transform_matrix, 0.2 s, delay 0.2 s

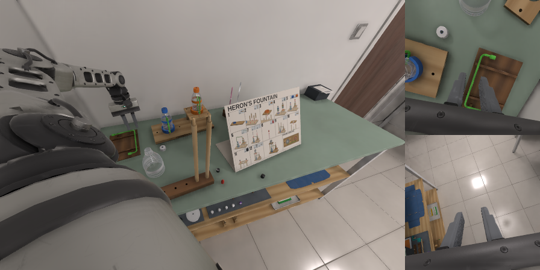R 337 -447 403, 47 -33 -82, -57 -82 0, 31. L 235 662 137, -6 -16 -98, -96 29 1, 24. Base. Head 45 43. Camera 98 58 574, 51 51 -69, 71 -71 0
right matrix: 0.672 -0.572 0.470 0.337 -0.468 -0.820 -0.328 -0.447 0.573 0.000 -0.820 0.403; gripper: 0.031
left matrix: -0.285 -0.956 -0.063 0.235 -0.943 0.291 -0.162 0.662 0.173 0.013 -0.985 0.137; gripper: 0.024
base: 0.000 0.000 0.000
head: 0.785 0.758

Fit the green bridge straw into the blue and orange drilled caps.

left matrix: -0.368 -0.926 -0.082 0.207 -0.907 0.377 -0.190 0.654 0.207 0.004 -0.978 0.079
head: 0.783 0.758
